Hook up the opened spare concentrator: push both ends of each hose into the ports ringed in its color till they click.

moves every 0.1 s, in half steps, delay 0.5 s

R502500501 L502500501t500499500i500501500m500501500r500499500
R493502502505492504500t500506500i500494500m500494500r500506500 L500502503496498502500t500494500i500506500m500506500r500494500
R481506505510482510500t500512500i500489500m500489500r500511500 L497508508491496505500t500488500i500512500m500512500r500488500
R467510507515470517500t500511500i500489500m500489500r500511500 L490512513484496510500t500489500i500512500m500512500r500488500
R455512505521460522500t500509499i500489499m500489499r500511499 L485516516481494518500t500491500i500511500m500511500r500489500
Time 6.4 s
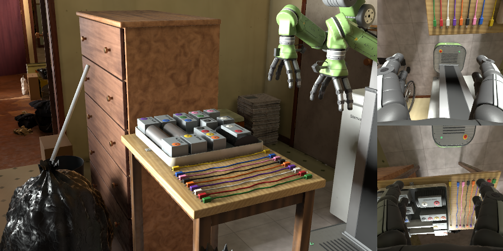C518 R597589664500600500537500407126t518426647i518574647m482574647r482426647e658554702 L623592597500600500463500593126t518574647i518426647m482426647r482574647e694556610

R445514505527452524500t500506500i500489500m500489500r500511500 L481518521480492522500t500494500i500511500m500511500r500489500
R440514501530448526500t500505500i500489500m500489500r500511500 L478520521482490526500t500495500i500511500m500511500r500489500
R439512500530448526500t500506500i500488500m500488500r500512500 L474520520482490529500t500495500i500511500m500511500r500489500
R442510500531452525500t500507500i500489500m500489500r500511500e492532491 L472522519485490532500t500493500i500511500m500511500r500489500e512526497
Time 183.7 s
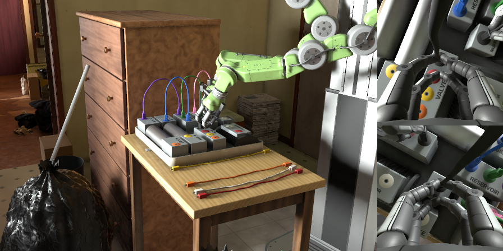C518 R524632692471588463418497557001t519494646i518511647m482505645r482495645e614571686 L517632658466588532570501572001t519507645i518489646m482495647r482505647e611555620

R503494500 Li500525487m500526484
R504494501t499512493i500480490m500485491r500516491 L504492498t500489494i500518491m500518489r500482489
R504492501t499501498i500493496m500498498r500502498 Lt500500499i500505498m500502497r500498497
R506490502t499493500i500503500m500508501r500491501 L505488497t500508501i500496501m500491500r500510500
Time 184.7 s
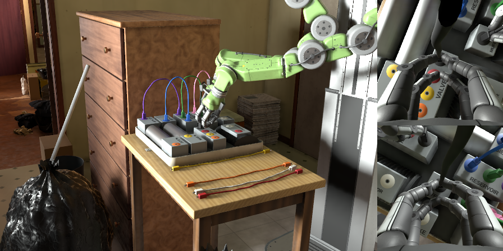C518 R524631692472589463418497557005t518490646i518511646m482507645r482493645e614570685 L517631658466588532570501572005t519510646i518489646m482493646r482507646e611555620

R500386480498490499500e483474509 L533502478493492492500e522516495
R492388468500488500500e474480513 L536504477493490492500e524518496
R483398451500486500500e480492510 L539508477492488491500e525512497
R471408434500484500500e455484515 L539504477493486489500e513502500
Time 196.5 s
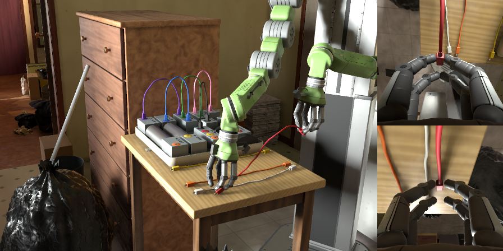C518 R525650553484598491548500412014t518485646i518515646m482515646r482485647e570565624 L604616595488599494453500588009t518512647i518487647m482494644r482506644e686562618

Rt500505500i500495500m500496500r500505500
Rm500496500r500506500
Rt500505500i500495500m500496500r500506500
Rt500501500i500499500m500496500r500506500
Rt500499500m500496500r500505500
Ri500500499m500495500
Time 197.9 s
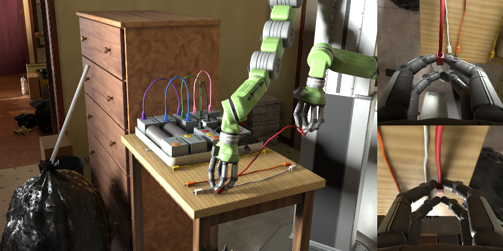C518 R525651553484598491548500412007t518489647i518511646m482507647r482494647e570565624 L604616595488599494453500588009t518512647i518487647m482494644r482506644e686562618

R486400527507510488500t500513494i500481491m500482491r500519490 L497578500510504480500t500492497i500511496m500505498r500495498
R486400527506510487500t500515493i500479490m500480489r500521488 L497582500510504480500t500491496i500513495m500507497r500492497
R489400527506510487500t500516492i500477488m500478488r500524486 L497584500509504482500t500489495i500515494m500509496r500490496
R489406527507510488500t500517491i500476487m500477486r500525485 L497582500508504483500t500488495i500517493m500511495r500489495
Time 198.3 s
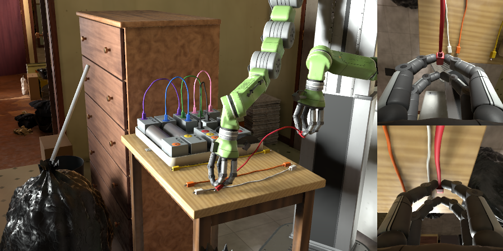C518 R525647555485599492547500412003t518490646i518509646m482507646r482496646e570565625 L604620595491599495454500589009t518512647i518487647m482494644r482506644e684563618

R491426521506508489500 L500572500506502487500t500487494i500519492m500513494r500487494
R496452515503506492500 L500556500503500492500t500486493i500521490m500515492r500486492
R501476508 L502530501m500514493r500486493
Li500520491
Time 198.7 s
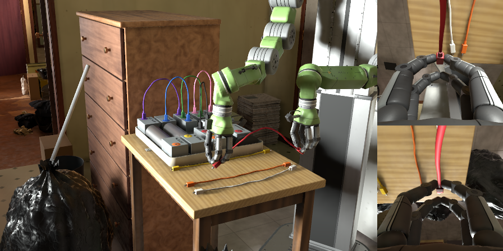C518 R522628560493600496540499409002t518491646i518509646m482507646r482496646e568561628 L604636595504600502456500590009t518512647i518487646m482494644r482506644e674566615

Lt500488495i500518492m500511495r500489495
Lt500492497i500512496m500506498r500495498
Lt500494498i500510497m500504499r500497499
Lt500495498i500507497m500503499r500497499
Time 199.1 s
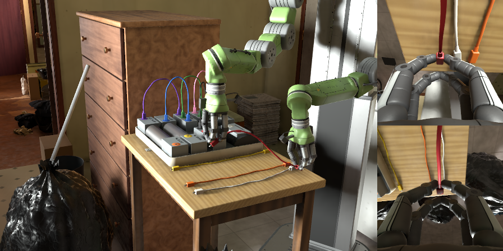C518 R520613564499600499535499406002t518491646i518509646m482506645r482496646e565555628 L603651595515599507457500590008t518512646i518487646m482494644r482505644e665569613

L500500500t500498499i500503499m500502499r500499499
Lt500500499i500500499m500500499r500500499
R502498501 L500498500t500501500i500499500m500499500r500501500
L500498500t500501500i500499500m500498500r500501500
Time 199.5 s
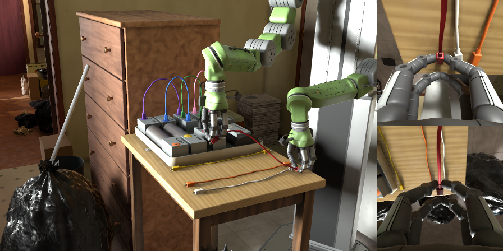C518 R521612564500600499535499406002t518491646i518509646m482506645r482496646e565555628 L603652595515599507457500590009t518512646i518487646m482494644r482505644e665570613

L497498500t500502500i500498500m500498500r500502500
L497498500t500503500i500497500m500497500r500503500
L492494497
L488492493i500499500m500495501r500506501
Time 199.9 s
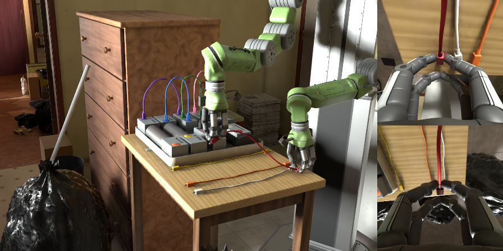C518 R520612564500600499535499406002t518491646i518509646m482506645r482496646e565555628 L603652595514599507457500590011t518513647i518486647m482493645r482507645e665570613

L491494495500502500500m500494502r500506502
Lr500506502
L502500501m500496501
hold
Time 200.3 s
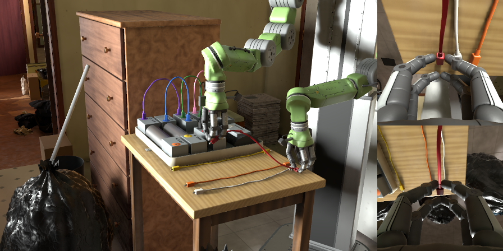C518 R520612564500600499535499406002t518491646i518509646m482506645r482496646e565555628 L602652595514599507457500590015t518515647i518484647m482491645r482509645e665570612

Lt500497500i500503500m500502500r500497500
Lt500495500i500505500m500505500r500495500
Lt500495500i500505500r500495500
Lt500495500i500506500m500505500r500495500
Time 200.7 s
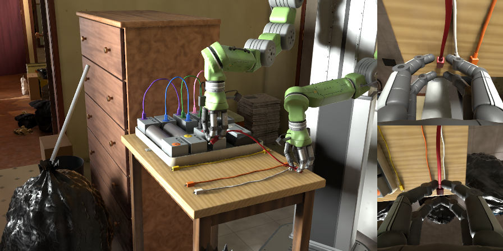C518 R520612564500600499535499406002t518491646i518509646m482506645r482496646e565555628 L601651594515599507458500591018t518517647i518483647m482485646r482515646e663569612

Lt500495500i500506500m500505500r500495500
Lt500495500i500506500m500505500r500495500
Lt500500499i500501499m500505500r500495500
Lt500498499i500503499m500503500r500498500
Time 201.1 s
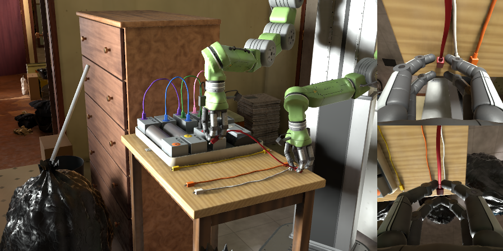C518 R520612564500600499535499406002t518491646i518509646m482506645r482496646e565555628 L601651594515599507458500591014t518514647i518485647m482485646r482514647e663569612

Lt500491496i500513494m500509495r500491495
Lt500484493i500522489m500518490r500481489
L502496501499500502500t500480490i500529484m500524485r500475485
L502482501496500512500r500477486
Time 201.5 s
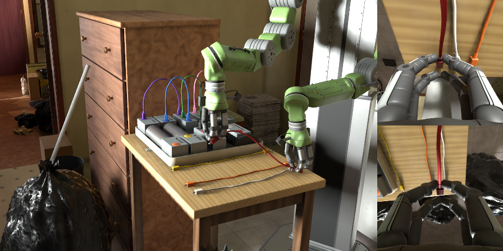C518 R520612564500600499535499406002t518491646i518509646m482506645r482496646e565555628 L600651594515599507458500591005t518510647i518489648m482491647r482508647e663569612

R503496502 L502464501490500523500i500528485m500522487
R506486515501496498500 L505440507484502533500
R508472532502490497500 L506420515482506539500e600496528
R509452560502480494500 L509406527486512537500
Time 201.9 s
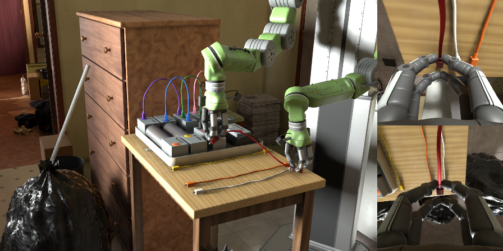C518 R520612564500600499535499406002t518491646i518509646m482506645r482496646e565555628 L601651594515599507458500591003t518509647i518490647m482494646r482505646e663569612

R507440582505470491500 L506400538489518530500
R501446595508460486500 L495402545492524527500e558488505
R496462596512452484500 L484406546492530527500e541504499
R491488589515450481500e493468525 L470416545492532527500e525516494
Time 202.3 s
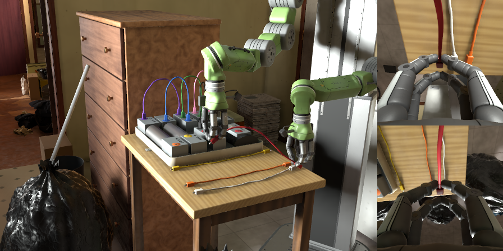C518 R520611565500600500536500407002t518491646i518509646m482506645r482496646e565554628 L600645594501600500458500591002t518508646i518490647m482495645r482505645e673569615

R491510582516450482500e492466519 L459430542495532526500e508514496
R495530580520450485500 L450442537497532526500
R502540578520452488500 L447454535499530524500
R508540570517460488500 L454464530501524521500
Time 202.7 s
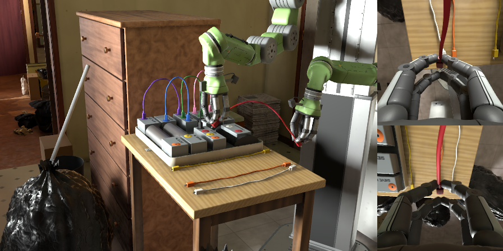C518 R522601580506600503553500415002t518491646i518509646m482506645r482496646e566552636 L600625601477597493469500595002t518508646i518490647m482495645r482505645e690566618

R511530554513470493500 L465476521500518516500
R509516530507484498500 L483486512500510510500
R506506512503494500500
L502498501502500501500
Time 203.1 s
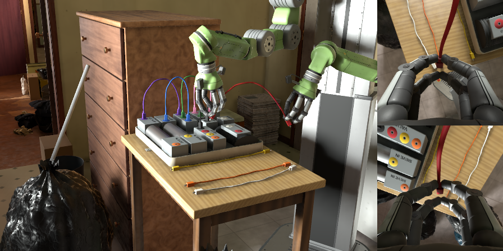C518 R520602597514598517579500439002t518491646i518509646m482506645r482496646e566548641 L592610609458591496491500600002t518508646i518490647m482495645r482505645e693568617

R503498500
hold
hold
B499499500
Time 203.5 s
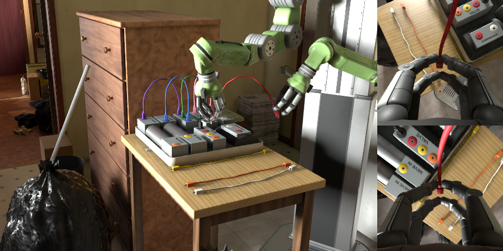C518 R521609609514595529591500458002t518491646i518509646m482506645r482496646e568552645 L583604614448585502505501600002t518508646i518490647m482495645r482505645e691570617

B493494500
B482483499
B470472499
L499498514 B463466499
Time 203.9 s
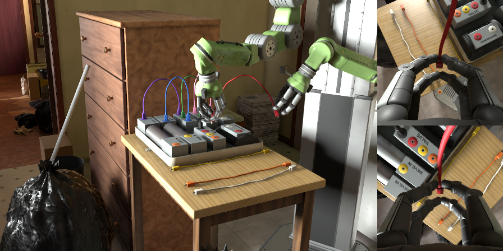C518 R521608609514595530591500458002t518491646i518509646m482506645r482496646e568552645 L583604614447585503505500600002t518508646i518490647m482495645r482505645e691570617

B463467499
B470473499
B483484500
hold
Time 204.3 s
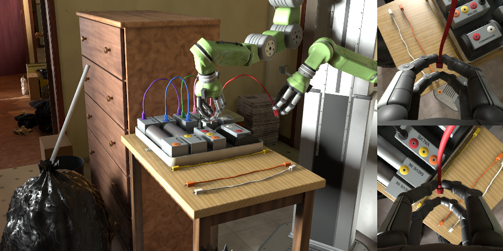C518 R521609611514594530591500458002t518491646i518509646m482506645r482496646e567552649 L583604616447585503505499600002t518508646i518490647m482495645r482505645e690570621

hold
hold
hold
hold
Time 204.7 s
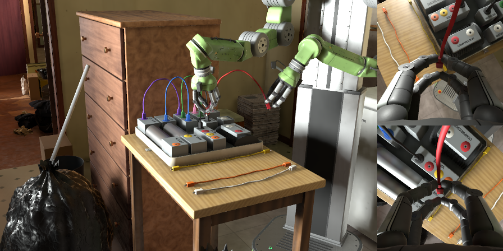C518 R518608635514595529591499458002t518491646i518509646m482506645r482496646e565552668 L580604639448585502505501600002t518508646i518490647m482495645r482505645e688570640

hold
hold
hold
hold
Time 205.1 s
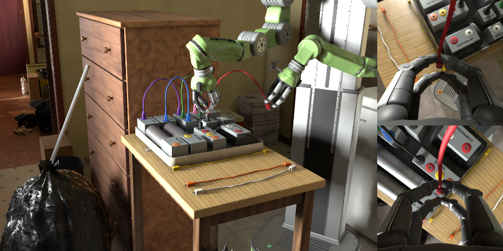C518 R518609632514594530591500458002t518491646i518509646m482506645r482496646e564552669 L580605637447585503505499600002t518508646i518490647m482495645r482505645e687570642

hold
hold
hold
hold
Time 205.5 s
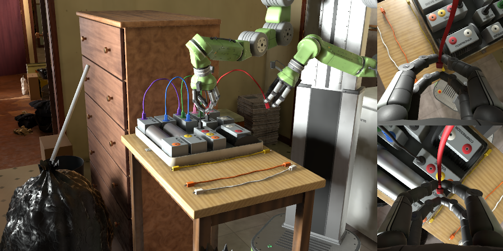C518 R518608635514595529591500458002t518491646i518509646m482506645r482496646e564552670 L580604639447585503505500600002t518508646i518490647m482495645r482505645e687570642

R502486514503488500500 L498476519499506504500
R500474523507476498500e506478502 L492456532501512511500e498500499
R502474537512460497500e514480508 L484450543504520518500e502502497
R503484545515450497500e523492516 L476464547504526524500e501506498
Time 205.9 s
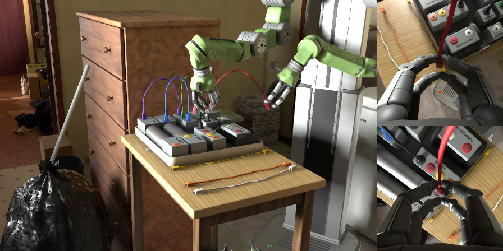C518 R518609634514594530591500458002t518491646i518509646m482506645r482496646e564552670 L579604638448585503505500600002t518508646i518490647m482495645r482505645e687570642

R507508546521448496500e526510513 L459500539504528524500e494514501
R508528542528452497500e522522505 L441538530506530525500e492514501
R506544528538462500500 L429572516507528521500
R504548511544474502500e497512462 L423586503506524518500
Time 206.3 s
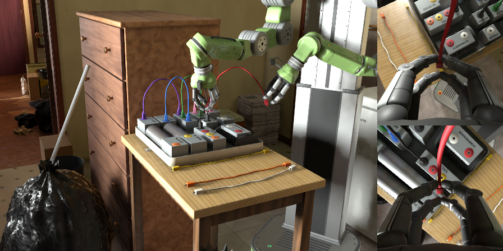C518 R517606636512594532594500465002t518491646i518509646m482506645r482496646e565550670 L579600642445583505509500600002t518508646i518490647m482495645r482505645e687569641

R504540498540484504500e487496452 L434576496506518512500e467522500
R502528494533492503500 L452558493504512508500
R502510497518496504500 L475528496
hold
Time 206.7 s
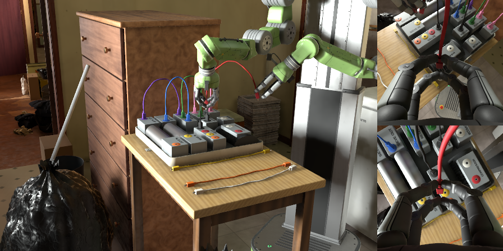C518 R518607646500588548600500499002t518491646i518509646m482506645r482496646e570551672 L570599650435573519528500596002t518508646i518490647m482495645r482505645e686571641

Le503516500
hold
L502500501
hold
